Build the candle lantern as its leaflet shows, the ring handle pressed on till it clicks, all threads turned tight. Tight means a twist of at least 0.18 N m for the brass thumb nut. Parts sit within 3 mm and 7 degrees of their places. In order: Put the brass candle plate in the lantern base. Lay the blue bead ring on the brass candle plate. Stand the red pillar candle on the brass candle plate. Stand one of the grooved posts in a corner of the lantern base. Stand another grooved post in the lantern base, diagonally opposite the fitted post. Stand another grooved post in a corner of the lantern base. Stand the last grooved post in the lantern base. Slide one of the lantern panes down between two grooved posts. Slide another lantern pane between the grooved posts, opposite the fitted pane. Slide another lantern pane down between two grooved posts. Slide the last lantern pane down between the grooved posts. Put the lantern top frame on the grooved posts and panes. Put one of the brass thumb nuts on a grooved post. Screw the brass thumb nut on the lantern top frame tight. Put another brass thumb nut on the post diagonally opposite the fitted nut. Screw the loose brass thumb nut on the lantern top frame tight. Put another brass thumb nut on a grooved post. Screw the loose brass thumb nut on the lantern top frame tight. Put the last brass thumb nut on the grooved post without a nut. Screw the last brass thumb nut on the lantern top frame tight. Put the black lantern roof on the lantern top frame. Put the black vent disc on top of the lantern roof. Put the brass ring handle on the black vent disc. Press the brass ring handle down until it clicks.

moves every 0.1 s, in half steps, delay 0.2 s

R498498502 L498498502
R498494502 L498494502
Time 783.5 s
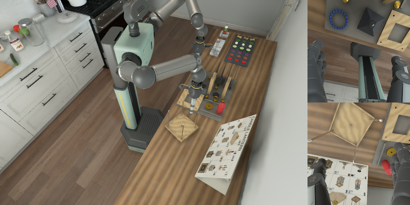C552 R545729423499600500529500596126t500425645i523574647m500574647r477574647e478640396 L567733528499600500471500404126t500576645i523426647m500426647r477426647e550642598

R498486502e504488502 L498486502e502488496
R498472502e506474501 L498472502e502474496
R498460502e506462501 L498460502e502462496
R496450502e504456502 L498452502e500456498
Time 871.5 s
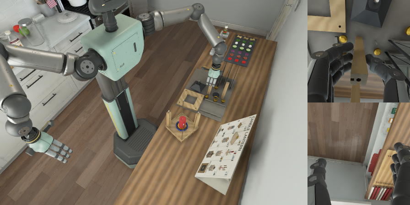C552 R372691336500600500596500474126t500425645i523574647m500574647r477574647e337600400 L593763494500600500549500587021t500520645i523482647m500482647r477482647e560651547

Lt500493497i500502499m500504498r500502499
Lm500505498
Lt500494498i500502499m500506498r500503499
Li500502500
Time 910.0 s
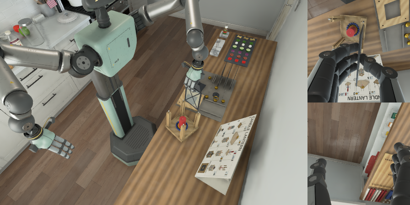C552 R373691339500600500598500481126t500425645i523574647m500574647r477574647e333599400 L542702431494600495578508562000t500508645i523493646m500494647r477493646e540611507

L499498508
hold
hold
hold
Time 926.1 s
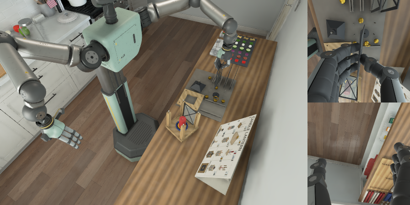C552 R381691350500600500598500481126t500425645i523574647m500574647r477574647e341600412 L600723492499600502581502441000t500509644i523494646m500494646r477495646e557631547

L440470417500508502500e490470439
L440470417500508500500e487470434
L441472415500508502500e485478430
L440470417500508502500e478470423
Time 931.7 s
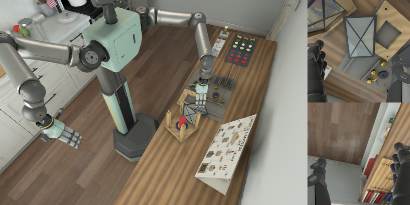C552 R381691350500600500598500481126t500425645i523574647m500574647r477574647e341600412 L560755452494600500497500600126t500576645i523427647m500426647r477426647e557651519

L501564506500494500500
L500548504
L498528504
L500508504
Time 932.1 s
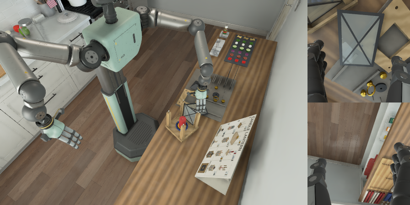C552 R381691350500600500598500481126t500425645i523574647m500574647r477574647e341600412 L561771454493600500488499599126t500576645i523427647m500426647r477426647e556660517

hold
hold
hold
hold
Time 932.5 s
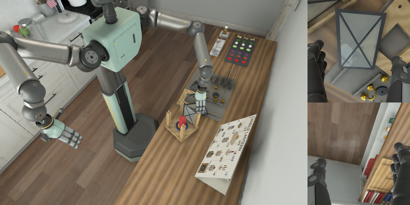C552 R381691350500600500598500481126t500425645i523574647m500574647r477574647e341600412 L561773454493600500489499599126t500576645i523427647m500426647r477426647e555663517

hold
L500498500
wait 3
L498516504498500502500
L496534504498500504500
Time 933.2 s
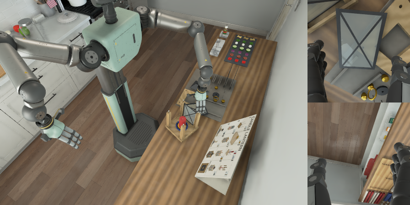C552 R381691350500600500598500481126t500425645i523574647m500574647r477574647e341600412 L561773454493600500489499599126t500576645i523427647m500426647r477426647e555663516

L493546505500500504500
L496548502500500504500
L496548502
L500540504
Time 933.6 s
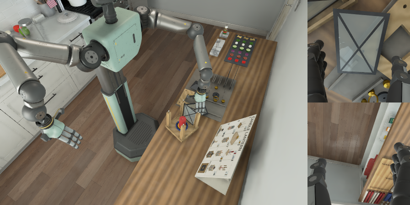C552 R381691350500600500598500481126t500425645i523574647m500574647r477574647e341600412 L560779454491600499489500599126t500576645i523427647m500426647r477426647e554667516

L500530502498500500500
L500520504
L500510504
hold
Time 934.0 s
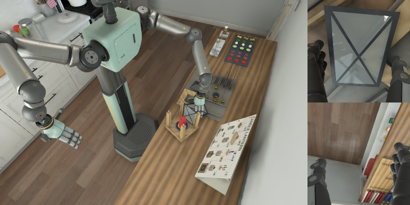C552 R381691350500600500598500481126t500425645i523574647m500574647r477574647e341600412 L560789454490599499489500599126t500576645i523427647m500426647r477426647e552673513

L500498502
Lt500498500i500501500m500501500r500502500
Lt500494500i500505500m500505500r500505500
Lt500491500i500508500m500508500r500508500
Lt500490500i500510500m500510500r500510500
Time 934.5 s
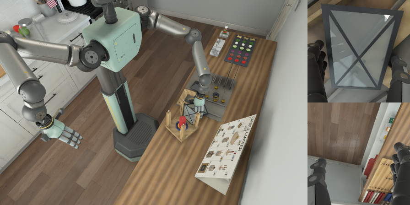C552 R381691350500600500598500481126t500425645i523574647m500574647r477574647e341600412 L560790454490599499489500599126t500575645i523427647m500427647r477427647e552674513

Lt500490499i500510499m500510499r500511499
Lt500495501i500499500m500498500r500499500
Lt500495503i500500501m500498501r500499501
Lt500489504i500502502m500501502r500502502
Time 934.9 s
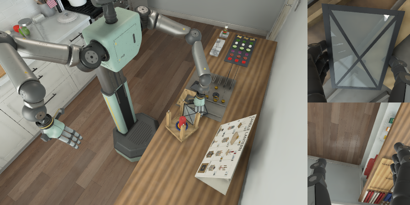C552 R381691350500600500598500481126t500425645i523574647m500574647r477574647e341600412 L560790454490599499489500599114t500568644i523436646m500437647r477437646e552674513

Lt500489503i500507502m500506501r500507502
Lt500488502i500510502m500508501r500510502
hold
Lt500488502
Li500508501r500507501
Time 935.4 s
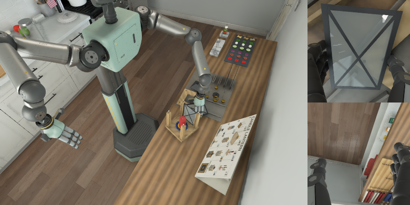C552 R381691350500600500598500481126t500425645i523574647m500574647r477574647e341600412 L560790454490599499489500599113t500566646i523435647m500435647r477436647e552674513

hold
L500490502
L500482502
L500478502
L498482504
L500488504
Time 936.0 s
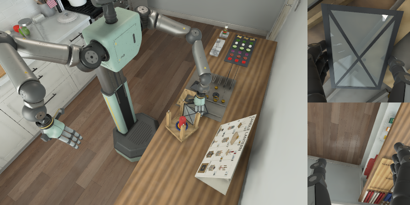C552 R381691350500600500598500481126t500425645i523574647m500574647r477574647e341600412 L560788454490599498489500599113t500567646i523436647m500436647r477436647e552673514

hold
hold
hold
L499496514500508500500
L497494526500518498500e509484511
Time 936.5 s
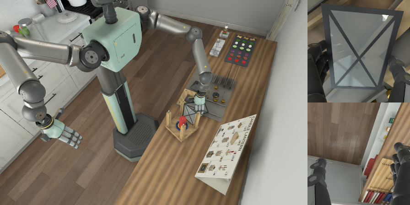C552 R381691350500600500598500481126t500425645i523574647m500574647r477574647e341600412 L560786454490599498489500599113t500567646i523436647m500436647r477436647e553671514

L498492534500524498500
L498490536500526498500
L496492536498526498500
L494494534498526498500
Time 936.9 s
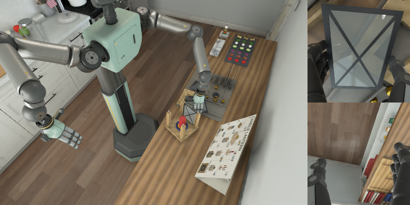C552 R381691350500600500598500481126t500425645i523574647m500574647r477574647e341601412 L559785459491600500502500600113t500567646i523436647m500436647r477436647e555668518

L491494531500526498500
L486496533500528498500
L483496530500530500500
L481496528500530500500
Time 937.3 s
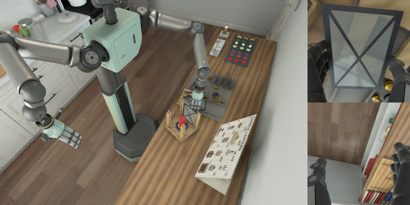C552 R381691350500600500598500481126t500425645i523574647m500574647r477574647e341601412 L558784465492600501519501598113t500567646i523436647m500436647r477436647e556666522

L479498528500530498500
L477500528500530498500e502486502
L477498528500530500500e502490502
L475498528502530500500e501500510
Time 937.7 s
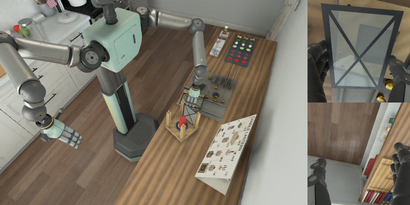C552 R381691350500600500598500481126t500425645i523574647m500574647r477574647e341601412 L554784471494600502541501591113t500567646i523436647m500436647r477436647e557664526

L473500527502530500500e502510520
L475500524500530500500
L476502520500530500500
L472500515500530500500
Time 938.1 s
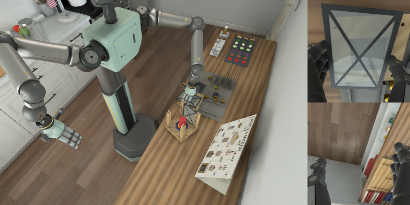C552 R381691350500600500598500481126t500425645i523574647m500574647r477574647e341600412 L549784476495600505561500580113t500567646i523436647m500436647r477436647e558663529

L471502511500528500500
L471504507502526500500e498510498
L471504505502526500500e496518496
L471504505500526500500e497514494
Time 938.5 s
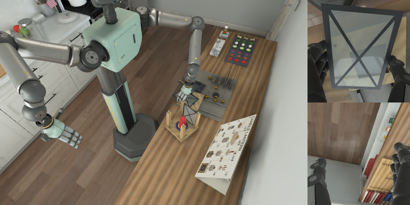C552 R381691350500600500598500481126t500425645i523574647m500574647r477574647e341600412 L543784479496600505577500564113t500567646i523436647m500436647r477436647e558663530

L473504505500524500500
L479504504500518500500
L488502503500510500500
hold
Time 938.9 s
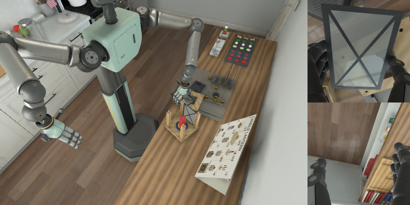C552 R381691350500600500598500481126t500425645i523574647m500574647r477574647e341600412 L537785480497600507587499549113t500567646i523436647m500436647r477436647e557666529

hold
hold
L498504502
L496510502
L496514502
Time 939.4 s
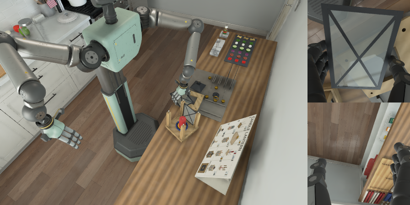C552 R381691350500600500598500481126t500425645i523574647m500574647r477574647e341600412 L536786480497600507590499545113t500567646i523436647m500436647r477436647e557666528

L498512502
L500510504
L500508504t500491502i500506502m500504501r500505501
Lt500497501i500502501m500501501r500502501
